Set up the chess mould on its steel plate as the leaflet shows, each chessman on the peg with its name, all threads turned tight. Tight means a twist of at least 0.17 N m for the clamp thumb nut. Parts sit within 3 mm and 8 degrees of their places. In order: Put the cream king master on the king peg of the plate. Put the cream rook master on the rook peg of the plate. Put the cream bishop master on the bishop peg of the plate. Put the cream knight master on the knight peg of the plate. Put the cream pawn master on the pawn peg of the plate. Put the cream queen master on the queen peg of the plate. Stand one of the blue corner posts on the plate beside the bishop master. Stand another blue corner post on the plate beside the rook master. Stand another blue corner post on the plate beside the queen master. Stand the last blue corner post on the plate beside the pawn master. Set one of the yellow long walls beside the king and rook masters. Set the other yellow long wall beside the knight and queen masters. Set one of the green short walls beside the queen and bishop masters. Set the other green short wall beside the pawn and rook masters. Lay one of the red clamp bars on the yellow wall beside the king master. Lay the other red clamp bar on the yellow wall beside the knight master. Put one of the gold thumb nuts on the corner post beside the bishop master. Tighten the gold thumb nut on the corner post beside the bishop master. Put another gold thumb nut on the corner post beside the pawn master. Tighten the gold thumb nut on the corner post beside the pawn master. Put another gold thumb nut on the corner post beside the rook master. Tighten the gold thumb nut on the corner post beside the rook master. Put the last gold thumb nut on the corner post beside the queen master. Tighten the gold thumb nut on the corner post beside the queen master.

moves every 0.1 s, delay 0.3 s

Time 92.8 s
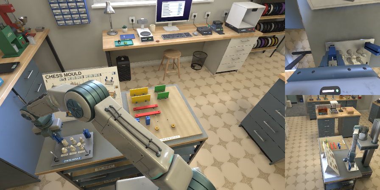C545 R389674342500600500598500521021e463573318

R500501500
R500500500499500500510
R500500500500500500507
hold
hold
R501497500
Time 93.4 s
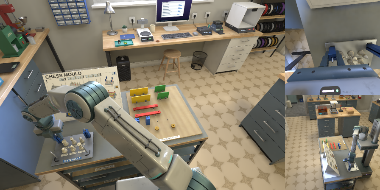C545 R389675342500600499598500521031e462574318

R501488500
R501476500
R504464501
R511458502
R527465506
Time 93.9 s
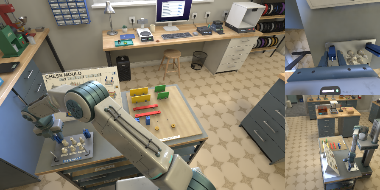C545 R389672342500600500598500521028e464571317

R542478510499500500507
R550491513
R552497514
R552500513
R553500513
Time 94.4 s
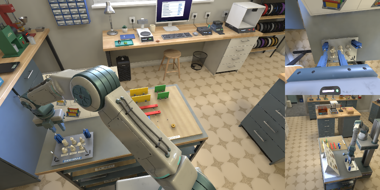C545 R402656345499600500598501521035e477555317

R553500514e533482503
R552500514e532483503
R552500513e531484501
R552499512e530485499
R553500513
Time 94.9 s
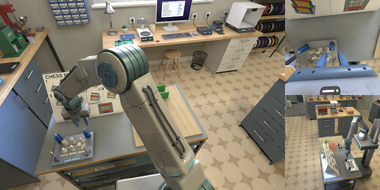C545 R430655352499600499598501521035e495544319

R553500514
R552500513
R552499513
R553500513
R553500513
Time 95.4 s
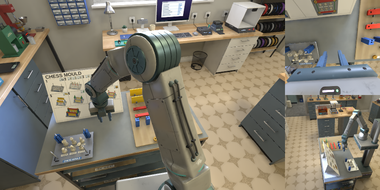C545 R456656358499600499598501521035e507538318

R552500513
R552500513501501499500
R552500513
R551501512
R543510511
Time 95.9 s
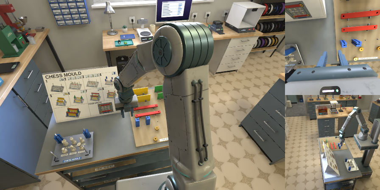C545 R484655365499600499598501521035e521534316

R532520508
R517522504
R506518502500500500500
R501510500
hold
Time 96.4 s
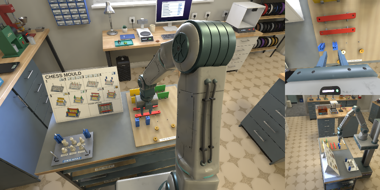C545 R508661371500600500598500520035e531535320

hold
hold
R500508500
R499516499500499500500
R499521499
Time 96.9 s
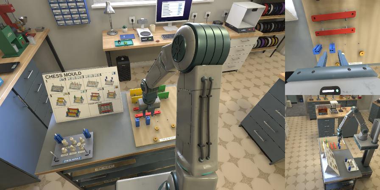C545 R509665371500600500598501520035e531536322

R500521500
R500517500
R500512500
R500506500
hold
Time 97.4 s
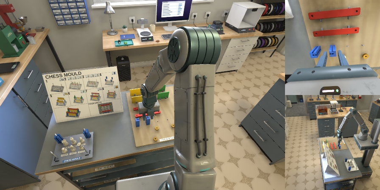C545 R509673371500600499598501521035e530540327

hold
hold
R501500500500500500464
hold
hold
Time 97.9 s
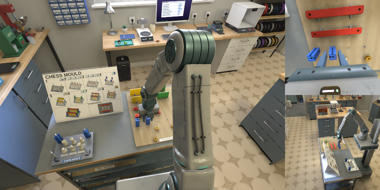C545 R509676371500600500598501521035e529542329

hold
R500495500e504497497
R500486499e506493491
R498474498e505486482
R494462496e503481473
R485459491e499480470
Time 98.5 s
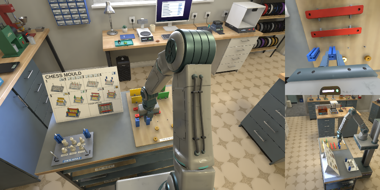C545 R509675371500600500598501521021e530542329

R471464484
R459474478
R453485474
R452491473
R451493473
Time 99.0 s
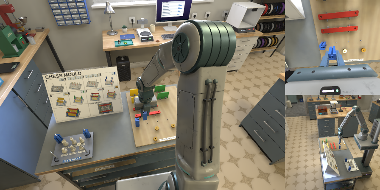C545 R502657367500600500598500521021e529533316

R451493473
R451493472
R451493472
R451493472
R451493473
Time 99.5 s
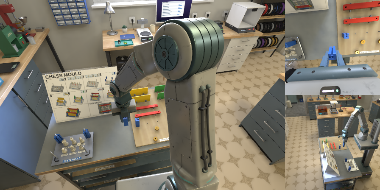C545 R474651352500600500598500521021e517530307

R451494473
R451493473
R451493472
R455497475
R463505479
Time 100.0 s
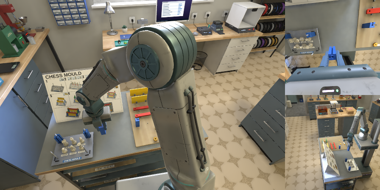C545 R450648338500600500598500521021e508531305

R476513487
R490516494e488510509
R498513499
hold
R501501500
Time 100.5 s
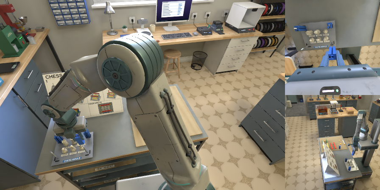C545 R429649327501600500598499521021e495536305

R501500500
hold
hold
R501503500
R501507500499500500500
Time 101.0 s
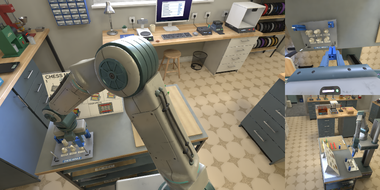C545 R429652326500600500598500521021e494537307

R501509500
R500510500
R500516500
R500524500
R500528500
R500527500
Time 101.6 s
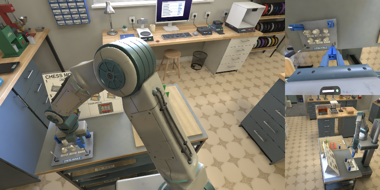C545 R429656326500600499598500521021e492539309

R501526500
R501524500
R500518501
R500511501
R500505500
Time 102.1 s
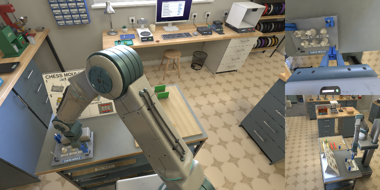C545 R429671326500600499598500521021e484546313

hold
hold
R501502501
R501500501500500500510
R500500501500500499507
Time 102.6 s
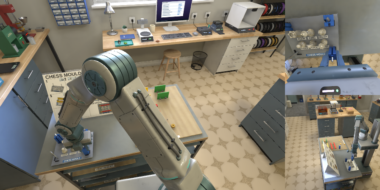C545 R429675326500600499598500521021e483548314

R500500500
R500500499500500500500
R500497499
R500488500
R501477500
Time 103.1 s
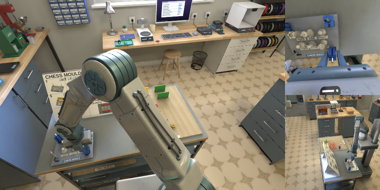C545 R429675326501600499598500521028e483548314

R504464502
R510458506
R523466515
R536479523500500500508
R543491528
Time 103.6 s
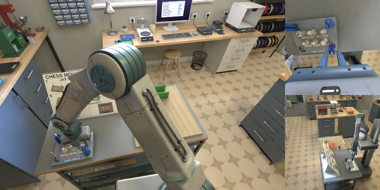C545 R430663327500600499598500521028e488543311

R545497529
R545500529
R546500530
R546500530e526497507
R545500529e525498507
